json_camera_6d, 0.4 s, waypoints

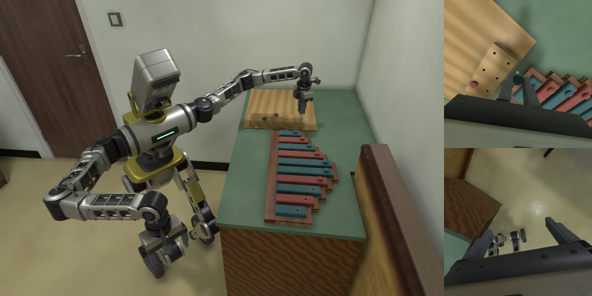R -160 314 860, 7 80 60, -79 41 -45, 110. L 400 -190 1462, 8 80 60, 26 57 -78, 21. Base. Camera 1652, -7 -80 -60
{"right": {"position": [-0.160, 0.314, 0.860], "rotation": [0.605, 0.442, -0.662, -0.793, 0.406, -0.454], "gripper": 0.110}, "left": {"position": [0.400, -0.190, 1.462], "rotation": [0.963, -0.214, 0.161, 0.257, 0.567, -0.782], "gripper": 0.021}, "base": [0.000, 0.000, 0.000]}

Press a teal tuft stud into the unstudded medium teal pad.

{"right": {"position": [-0.160, 0.314, 0.860], "rotation": [0.605, 0.442, -0.662, -0.793, 0.406, -0.453], "gripper": 0.110}, "left": {"position": [0.384, -0.096, 1.339], "rotation": [0.966, -0.201, 0.159, 0.248, 0.566, -0.786], "gripper": 0.000}, "base": [0.000, 0.000, 0.000]}
